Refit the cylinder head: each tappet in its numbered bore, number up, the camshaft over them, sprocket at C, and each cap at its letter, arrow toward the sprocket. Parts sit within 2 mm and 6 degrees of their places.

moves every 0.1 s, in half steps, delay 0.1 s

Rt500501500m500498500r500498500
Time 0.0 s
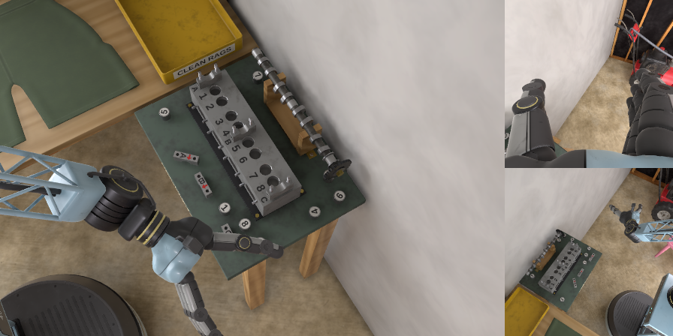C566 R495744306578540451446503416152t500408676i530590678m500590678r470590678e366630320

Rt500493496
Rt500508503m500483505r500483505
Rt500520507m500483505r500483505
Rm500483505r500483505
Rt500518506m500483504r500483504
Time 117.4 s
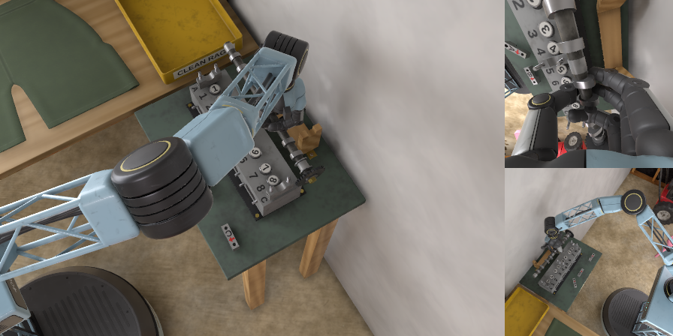C566 R509810422497600499597503524015t500477678i530508673m500515674r470478637e466684330

R448510470t500523492e494478479
R468528482t500526489e502502492
R486538490t500528487r500501501e509520505
R495532496e510524507
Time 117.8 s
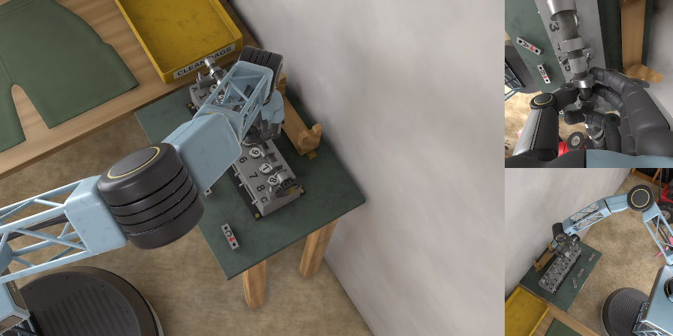C566 R500816417497600499597503524014t500479678i530509674m500516674r470473633e466683328

R500514500t500507496r500507505e507516504
Rt500508495m500486494r500507505e501504502
Rt500510493r500507505
Rt500514492r500508507
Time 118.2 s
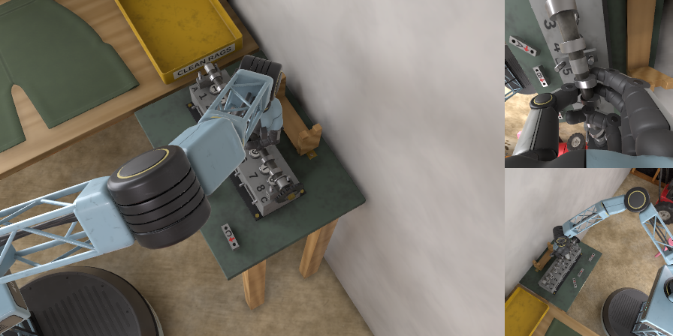C566 R500820417496600499597504524015t500478677i530509674m500516675r470476634e467686329

Rt500519490r500508509
R498490499t500523489r500507509
R496492499501500498500
R492496498500500492500t500505500r500498501
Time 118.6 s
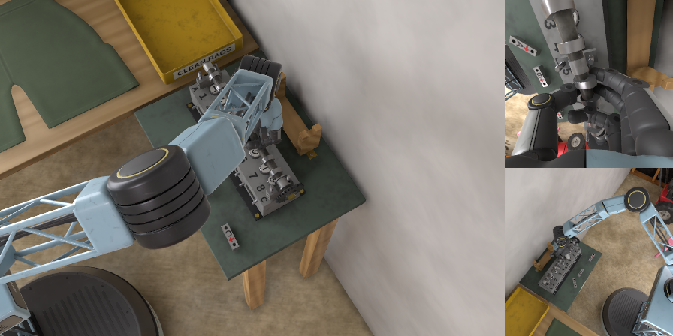C566 R500820417497600499597504524014t500480676i530509674m500517675r470479636e467685329

R490500497502502488500t500508500r500495500
R490500499501502490500t500512500r500494499
R494502498t500517497r500495501
R498504499501500498500t500523493m500490495r500500503
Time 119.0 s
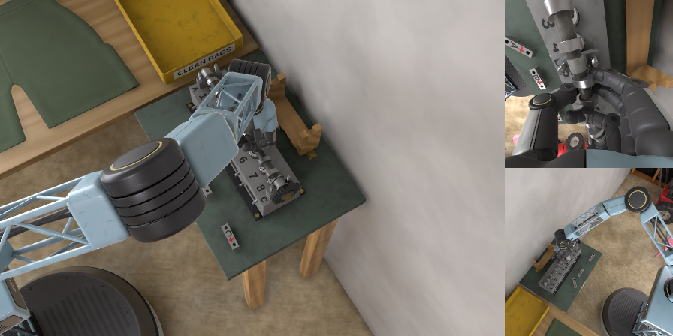C566 R498822417504600499597497523015t500476679i530508674m500515674r470473634e465682331

R499506498t500527488r500505505
R498502499
R498502499
R498500499t500507494r500505500
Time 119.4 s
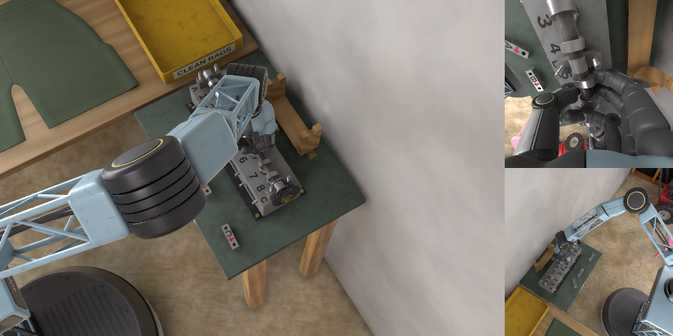C566 R498825417504600499597496523014t500480679i530510674m500517675r470475636e466684332

R499498498t500505494r500506500
Rr500507501
Rt500511493r500507506
R496496499t500516492r500506509
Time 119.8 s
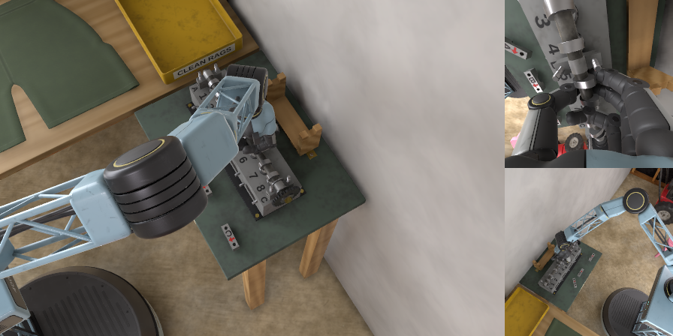C566 R499826417504600499597496523015t500477676i530508674m500516674r470478632e466684332

Rt500521491r500504507
R496494499502500499500
R496492499503500497500t500506501r500497502
R498492499506500495500t500510501r500494499
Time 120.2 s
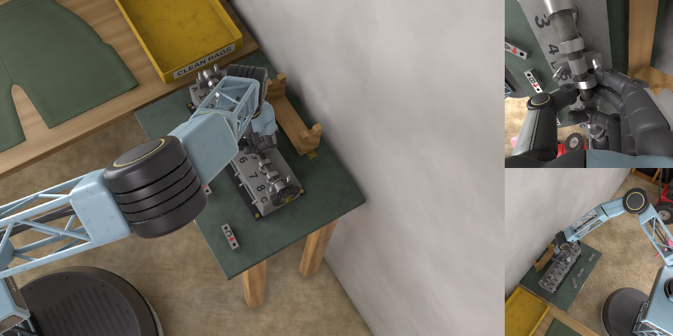C566 R498826417505600500597495523014t500479675i530509674m500516674r470480635e465683332

R498494499506500493500t500513501
R497496497506500493500t500516498r500494499
Rt500521494r500497502
Rt500523489r500501504
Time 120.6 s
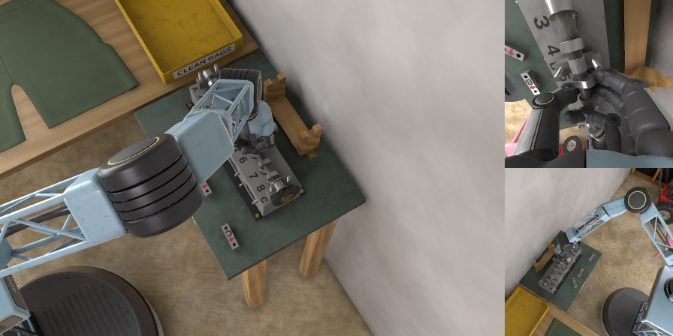C566 R499826417510599503597490523014t500479680i530509674m500516674r470473634e464681331

hold
hold
Rt500485500i500507500m500507499r500501496
Rt500486499i500508500m500508499
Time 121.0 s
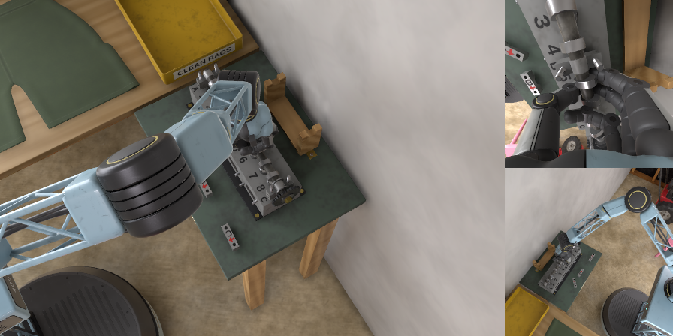C566 R498826417510599503597490523014t500480678i530510674m500517674r470473635e464681331

Ri500507499m500507498r500501497
R498506499t500483499i500509500m500508499r500501499
Rt500490500i500513503m500514503
Rt500496499i500515504m500515503
